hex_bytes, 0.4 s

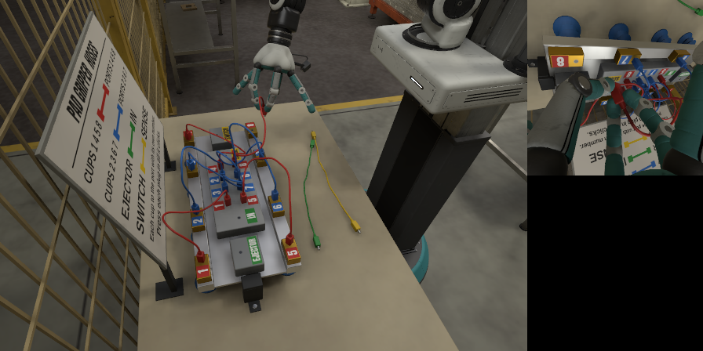R 11 476 704, -19 85 -49, -40 -52 -75, 16, tips 0 -15 147, 113 -37 129, 11 12 147, -11 12 147, -113 -36 129. Base. Camera 668, 1 73 69, 100 -1 0

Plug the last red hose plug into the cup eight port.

6396E78EA6287D46D6DFF8008008008008008007F37FF7F380D7FE7F2800800800800800800
